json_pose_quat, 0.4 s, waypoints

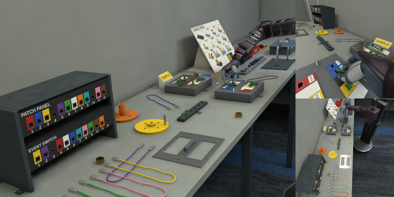R 461 -247 59, 19 51 -84, 93 -36 0, 7, tips 13 25 104, 13 53 105, 5 37 62, -9 34 55, -18 33 50. Base. Camera 1256 1145 529, -25 -91 -32, -95 29 -8
{"arm": {"position": [0.461, -0.247, 0.059], "rotation": [0.165, -0.789, -0.543, -0.235], "gripper": 0.007, "thumb": [0.013, 0.025, 0.104], "index": [0.013, 0.053, 0.105], "middle": [0.005, 0.037, 0.062], "ring": [-0.009, 0.034, 0.055], "little": [-0.018, 0.033, 0.050]}, "base": [0.000, 0.000, 0.000]}

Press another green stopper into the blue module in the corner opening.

{"arm": {"position": [0.461, -0.248, 0.055], "rotation": [0.164, -0.790, -0.542, -0.236], "gripper": 0.000, "thumb": [0.013, 0.031, 0.104], "index": [0.014, 0.047, 0.105]}}
